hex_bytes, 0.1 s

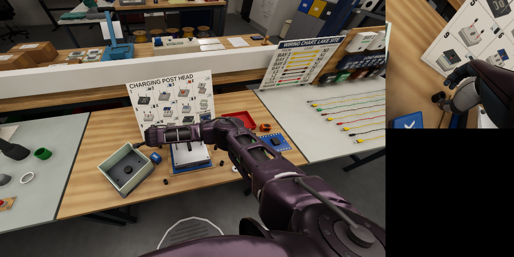R -173 591 382, 0 100 0, -21 0 98, 26, tips 12 19 104, 20 58 106, 6 59 105, -8 34 55, -18 33 50. Base. Head -13 52. Camera 641, 0 78 62, 100 0 0

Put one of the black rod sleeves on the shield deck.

80380484C800800800C2480181B8008017CD7F48007D5801800800800800800800800800800800800
